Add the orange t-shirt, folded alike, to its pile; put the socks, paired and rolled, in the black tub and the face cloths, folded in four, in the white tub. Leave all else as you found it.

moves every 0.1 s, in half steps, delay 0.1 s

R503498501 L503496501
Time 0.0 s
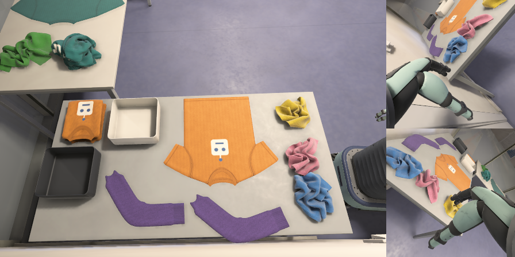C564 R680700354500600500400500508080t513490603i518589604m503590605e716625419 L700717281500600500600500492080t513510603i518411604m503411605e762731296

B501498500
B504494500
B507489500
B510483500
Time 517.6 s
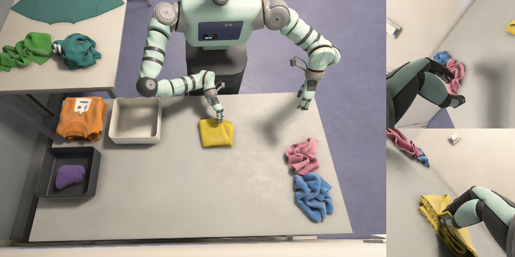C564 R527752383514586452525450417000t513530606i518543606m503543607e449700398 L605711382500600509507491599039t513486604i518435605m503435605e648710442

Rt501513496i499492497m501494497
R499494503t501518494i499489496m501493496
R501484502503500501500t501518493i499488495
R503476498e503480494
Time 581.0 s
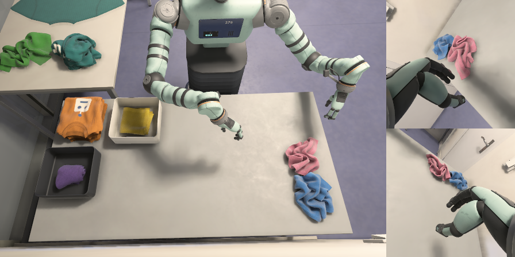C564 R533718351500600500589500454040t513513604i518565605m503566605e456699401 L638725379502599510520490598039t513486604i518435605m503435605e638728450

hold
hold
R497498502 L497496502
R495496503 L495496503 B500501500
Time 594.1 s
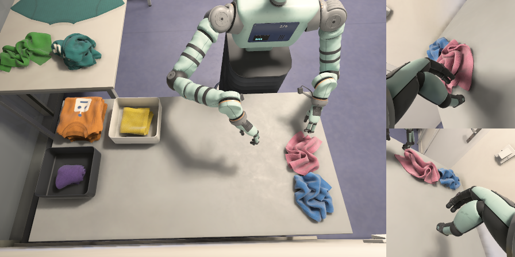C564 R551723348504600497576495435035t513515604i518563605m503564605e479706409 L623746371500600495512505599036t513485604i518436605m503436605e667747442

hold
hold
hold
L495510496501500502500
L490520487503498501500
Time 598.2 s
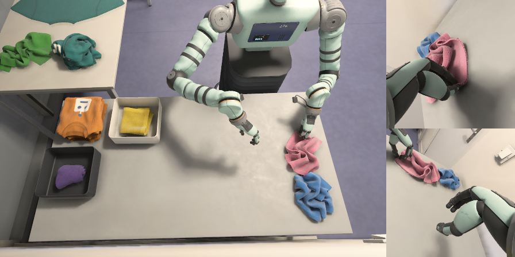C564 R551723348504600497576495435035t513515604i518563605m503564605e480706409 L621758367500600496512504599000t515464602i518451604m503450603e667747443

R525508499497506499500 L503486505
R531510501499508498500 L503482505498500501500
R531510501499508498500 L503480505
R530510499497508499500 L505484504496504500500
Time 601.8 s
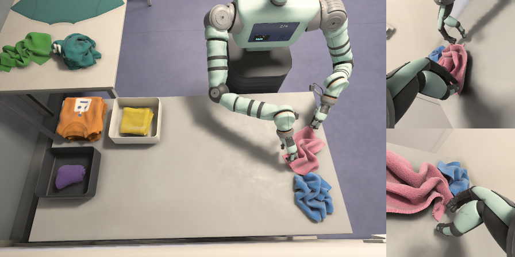C564 R597752340501600497537497407037t513515604i518564605m503564605e525721401 L632749374494598484535518592000t515463602i518451605m503454603e684741454

R503518501
R503518501
R500518500
R500514500
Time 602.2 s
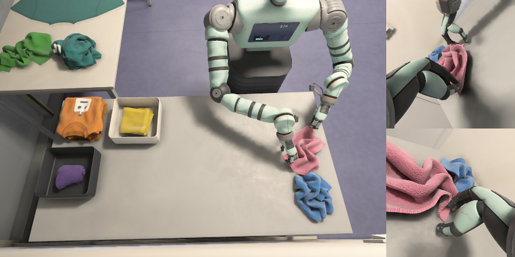C564 R598757340501600497537497407037t513515604i518564605m503564605e526722402 L632749374494598484535518592000t515463602i518451605m503454603e684741454

hold
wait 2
Rt500502500i500498500m500498500
Rt500504500m500499500
Rt500502500m500498500
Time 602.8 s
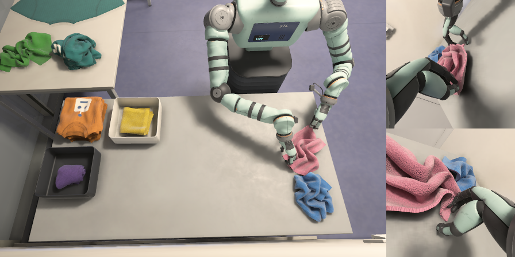C564 R598758340501600497537497407036t513515604i518563605m503563605e526722402 L632749374494598484535518592000t515463602i518451605m503454603e684741454

R498500504t500504500i500497500m500499500
Rt500509499i500494500m500497500
Rt500502500i500497500m500497500
Rt500504500i500497500m500498500
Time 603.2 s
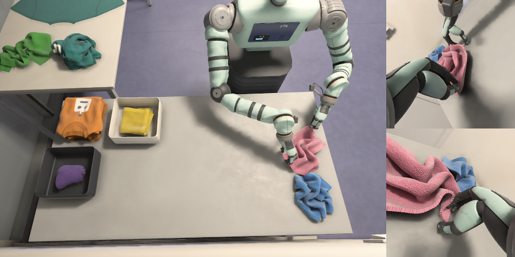C564 R598758340501600497537496407029t513519604i518561605m503562605e526722402 L632749374494598483535518592000t515463602i518451605m503454603e684741454

Rt500498500i500499500
Rt500502500i500497500
Rt501508499i500494499m500498500
Rt501513497i500491498m500496499
Rt501514496i500490497m500495499
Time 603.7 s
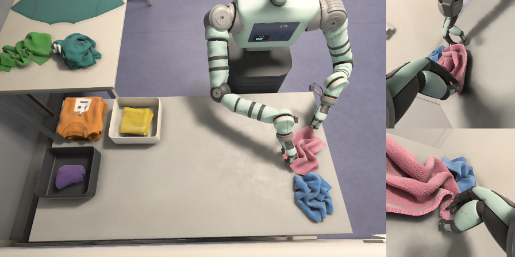C564 R598758340501600497537496407017t513527603i518556605m503558604e526722402 L632749374494598483535518592000t515463602i518451605m503454603e684741454

Rt501511496i500491498m500495499
hold
Ri500495499m500497500
Rt500504499
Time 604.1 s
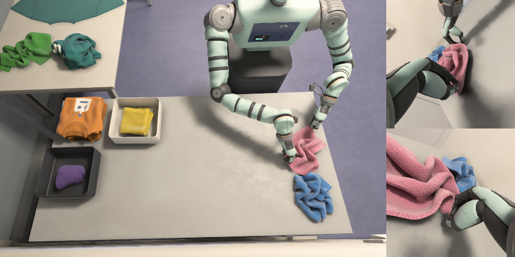C564 R598758340501600497537497407004t514535601i518550604m503554604e526722402 L632749374494598483535518592000t515463602i518451605m503454603e684741454

Rt500505499i499495499m500497500
Ri499494499m500497500
Rt500506498
Rt500507498i500493498m500496499
hold
Rm500496499
Rt501508497i500493497
R497492502
R495484503
R496480505i499493498
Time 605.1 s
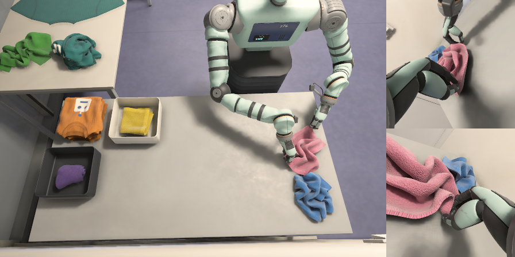C564 R598757340501600497537497407001t514535602i518548604m503551604e525722402 L632749374494598484535518592000t515463602i518451605m503454603e684742454

R496480505
R498486504
Rt501509497m500497499
hold
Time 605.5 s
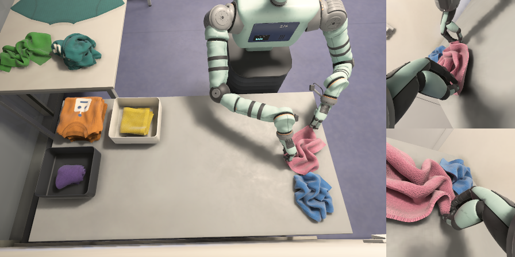C564 R598754340501600497537497407001t514535602i517548604m503550604e525721402 L632749374494598483535518592000t515463602i518451605m503454603e684741454

R498496501i500493497
Ri500492497m500497499
R495492503499502498500 L497494502
R480480505497504499500 L493484495500496500500
R466468505495506499500m501496499 L488476491498494501500
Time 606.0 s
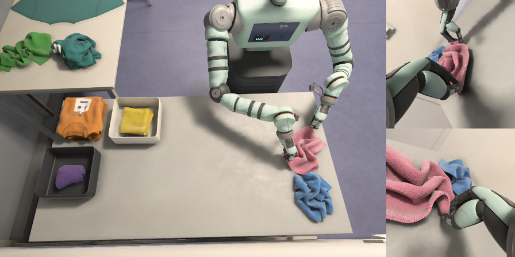C564 R597753340502600497536496407001t514536602i518548604m503550604e525721402 L632749373494598484534518592000t515463602i518451605m503454603e684741454

R463462507495508499500 L485472490498492501500
R463460507495508499500 L485470490498492501500
R464460509495508499500t500510496 L485470490498492501500
R467462510495508499500 L485468490499492498500
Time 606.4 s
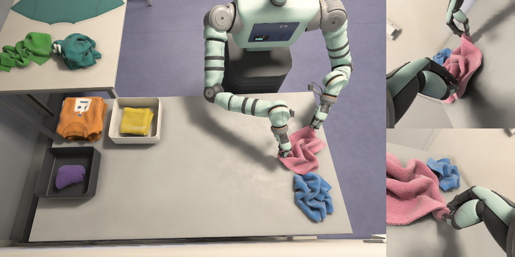C564 R588744342503600492530491405001t514535602i518548604m504549605e517723403 L628742370494598482528519594000t515463602i518451605m503454603e681742447

R466462508495508499500 L485468490499492498500
R467462510495506499500 L485468490498494501500
R468462512493508500500 L485468490498494501500
R470462512495508499500e479494500 L486468492497492499500
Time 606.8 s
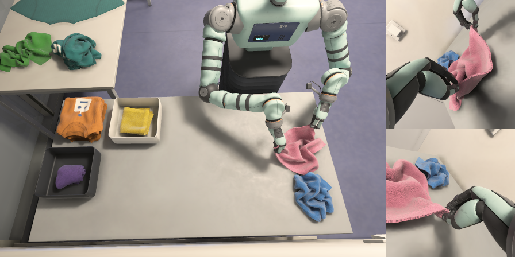C564 R582738343503599487525487404001t514536602i518548604m504549605e513723404 L626737368495598481524520595000t515463602i518451605m503454603e678741441

R471462510495508499500 L487466494497492499500
R471462510495508499500 L484466493498492501500
R472464511495506499500 L486466492498492501500
R473462513496506500500 L487466494497494499500
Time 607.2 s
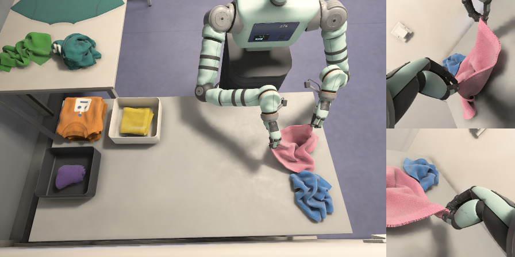C564 R575730345504598483519482403000t514536602i518548604m504549605e509722404 L623730366496598479518521596000t515463602i518451605m503454603e673740434

R474462515496506500500 L487466494496494500500
R474462515496506500500 L487464494496494500500
R474464515496506500500 L486464496496492500500
R476464514496506500500 L488464495496492500500
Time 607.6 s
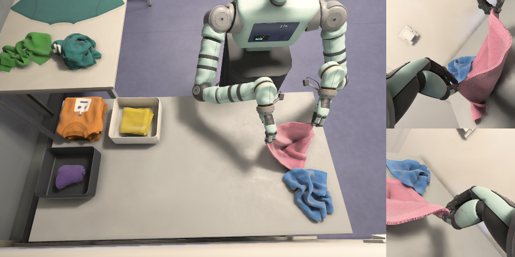C564 R569721348503598479514478403000t514536602i518548604m504549605e506722405 L620722364497597476512524596000t515463602i518451605m503454603e666738426

R477464516496506500500 L487464494496494500500
R478462517496506500500 L488464495497494499500
R478464517496506500500e491492496 L488464495497494499500
R478464517496506500500 L486462496496492500500
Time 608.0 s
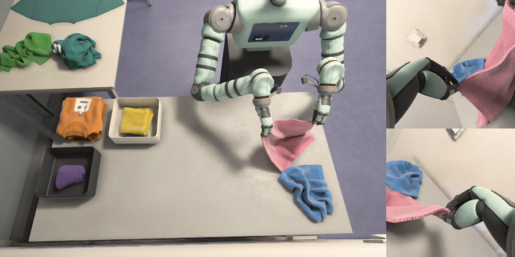C564 R564714351502597475510475404000t514536602i518548604m504549605e504721405 L617715362498596474507526596000t515463602i518451605m503454603e660736420

R479464519496506500500 L486462496496492500500
R480462521496506500500 L488462495496494500500
R481464523496506500500 L489462497497494499500e469484474
R482464522496506500500 L490460499497492499500e464484477
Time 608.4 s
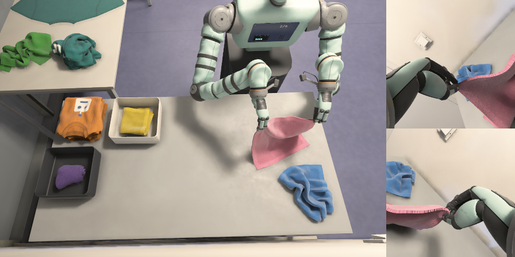C564 R559706355501596472505471404000t514536602i518548604m504549605e504720404 L615707360500596471502529596000t514463602i518451605m503454603e651733414

R481464520496506500500e496488493 L487460498496492500500e460484479
R483466519497504499500e486480492 L487464498496494500500e472482479
R492480514497502499500e487484494 L494478501e490486487
L499490503e503492494
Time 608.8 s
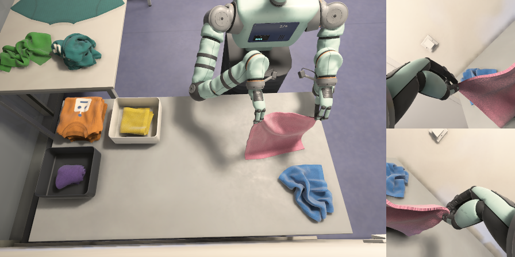C564 R556700358501595469503469405000t514536602i518548604m504549605e502717403 L613701359501595469498531595000t514463602i518451605m503454603e644730411

Le507496496
R501496502
hold
hold
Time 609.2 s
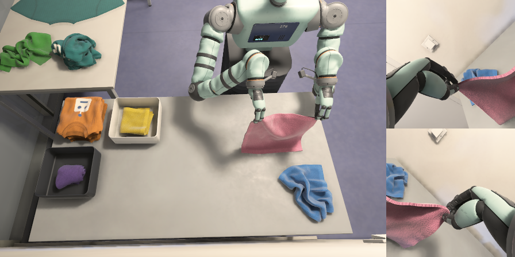C564 R556700358501595469502469405000t514536602i518548604m504549605e502717402 L613701359501595469498531595000t514463602i518451605m503454603e644730410

R501496506 L499494505
hold
hold
hold
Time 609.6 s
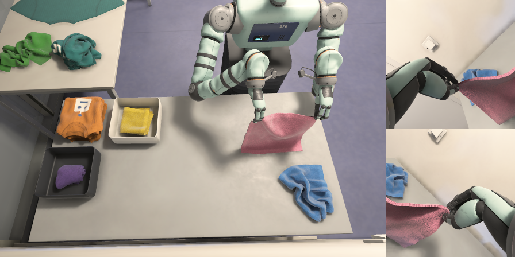C564 R556700358501595469502469405000t514536602i518548604m504549605e502717402 L613700360501595469498531595000t514463602i518451605m503454603e643730410

hold
hold
hold
hold
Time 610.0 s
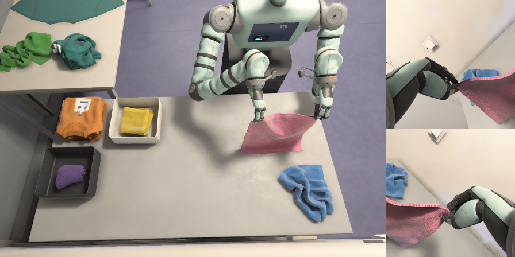C564 R556701358501595469502469405000t514536602i518548604m504549605e502717402 L613701359501595469498531595000t514463602i518451605m503454603e643730410

hold
hold
R499486503497500499500e494488497 L502486503498500501500
R497474502495500499500e487478494 L504476502494500501500
R497470502493500500500e484476493 L505470501491500501500
